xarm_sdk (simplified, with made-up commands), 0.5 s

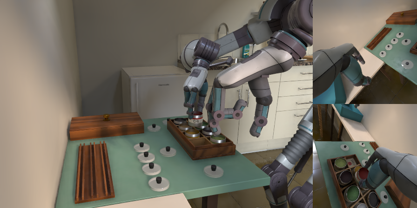R 575 5 901, 0 0 -100, 79 62 0, 30, tips 21 23 153, 22 91 155, 9 55 80. L 662 419 1003, 0 0 -100, -94 34 0, 36, tips 21 -19 153, 21 -97 155, 9 -55 92. Base. Camera 940 857 1196, -23 -93 -28, -97 25 -1
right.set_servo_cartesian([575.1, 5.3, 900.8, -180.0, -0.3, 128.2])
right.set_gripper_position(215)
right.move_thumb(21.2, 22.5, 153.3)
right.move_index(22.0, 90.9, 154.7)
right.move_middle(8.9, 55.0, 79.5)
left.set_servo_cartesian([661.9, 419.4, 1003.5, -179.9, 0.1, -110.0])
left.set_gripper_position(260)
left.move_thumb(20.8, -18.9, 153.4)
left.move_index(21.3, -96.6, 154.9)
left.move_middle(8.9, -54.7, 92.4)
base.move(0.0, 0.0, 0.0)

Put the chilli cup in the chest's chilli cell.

right.set_servo_cartesian([595.8, 99.0, 893.1, -180.5, -0.2, 135.1])
right.set_gripper_position(104)
right.move_thumb(21.7, 32.3, 152.2)
right.move_index(23.2, 81.2, 153.4)
right.move_middle(8.9, 54.6, 79.7)
left.set_servo_cartesian([661.9, 419.5, 1003.2, -179.8, 0.0, -110.1])
left.set_gripper_position(257)
left.move_thumb(21.2, -18.6, 153.5)
left.move_index(21.2, -96.6, 154.4)
left.move_middle(8.9, -54.7, 92.5)
base.move(-0.1, 0.0, 0.0)
